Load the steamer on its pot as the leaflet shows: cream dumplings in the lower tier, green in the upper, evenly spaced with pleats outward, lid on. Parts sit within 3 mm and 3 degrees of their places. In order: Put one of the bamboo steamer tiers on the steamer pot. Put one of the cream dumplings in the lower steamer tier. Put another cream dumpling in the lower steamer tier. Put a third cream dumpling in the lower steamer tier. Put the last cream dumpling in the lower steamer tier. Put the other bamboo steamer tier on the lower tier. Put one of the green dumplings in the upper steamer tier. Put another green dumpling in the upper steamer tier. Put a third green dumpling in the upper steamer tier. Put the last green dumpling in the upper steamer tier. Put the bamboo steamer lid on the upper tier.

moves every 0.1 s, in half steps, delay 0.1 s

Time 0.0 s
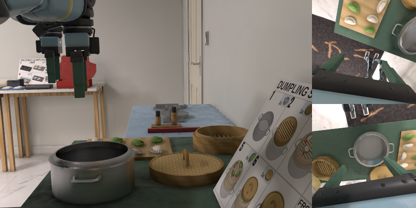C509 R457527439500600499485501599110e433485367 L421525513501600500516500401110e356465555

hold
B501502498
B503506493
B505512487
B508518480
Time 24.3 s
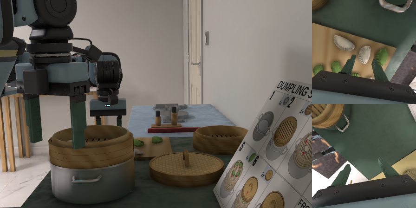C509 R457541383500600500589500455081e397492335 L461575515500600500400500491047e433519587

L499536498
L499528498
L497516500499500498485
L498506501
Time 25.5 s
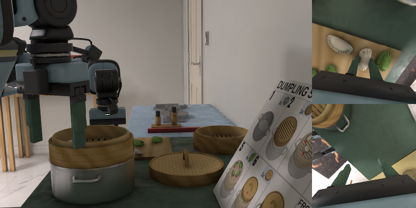C509 R457541383500600500589500455081e397492335 L460580515500600500401501490028e433522587

L505422478500500497500e519466485
L508414462499502496500e530462468
L511414450500502497500e540464454
L512416442502502496500e546464445
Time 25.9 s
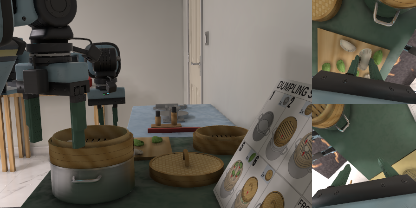C509 R457541383500600500589500455081e397492335 L462562509503600500401503490028e436515583

L514420437501502494500e543460442
L515432426
L517448416500502497500
L518470405501502494500
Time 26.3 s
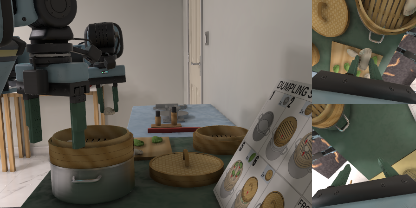C509 R457541383500600500589500455081e397492335 L465546493506600500400506492028e446507570

L519488400501502494500
L521498398499502496500
L521500398499502496500e524486406
L518500405499502496500
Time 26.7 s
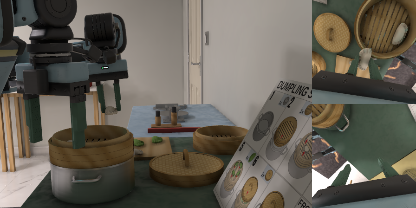C509 R457541383500600500589500455081e397492335 L469543471509600501401509493028e455504549

L516502415499502496500
L514506432499502496500
L512510449
L506512469500500497500
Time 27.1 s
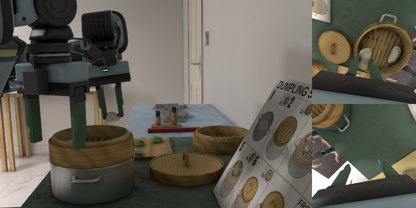C509 R457541382500600500589500455081e397492335 L472544454511599501401511495028e458502531

L504512486
L502508496
hold
L500502500
